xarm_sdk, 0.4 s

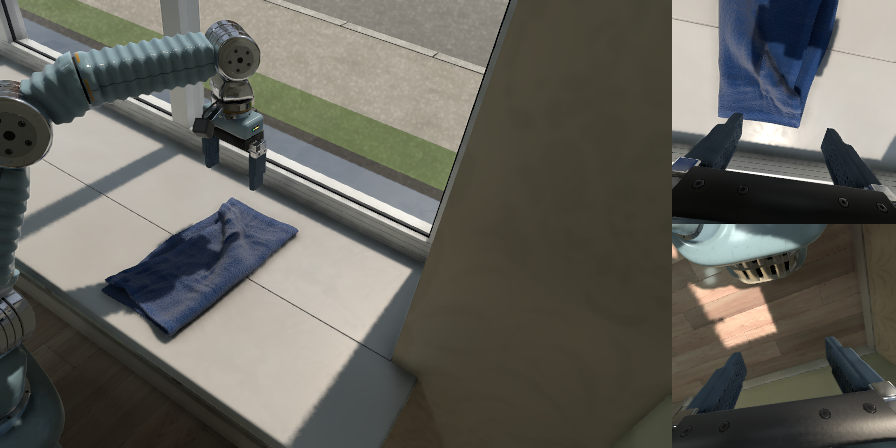R 377 62 811, 0 0 -100, 0 100 0, 94. L 163 636 792, 0 1 -100, -99 -14 0, 93. Camera 728 159 1311, -43 63 -65, 76 64 13
right.set_servo_cartesian([376.9, 61.6, 810.7, -179.9, -0.1, -180.0])
right.set_gripper_position(850)
left.set_servo_cartesian([163.5, 636.4, 792.2, 179.8, 0.4, -81.7])
left.set_gripper_position(845)

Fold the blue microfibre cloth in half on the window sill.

right.set_servo_cartesian([376.8, 61.5, 810.7, -180.0, -0.1, -180.0])
left.set_servo_cartesian([205.9, 605.1, 809.1, 179.8, 0.2, -81.8])
left.set_gripper_position(850)
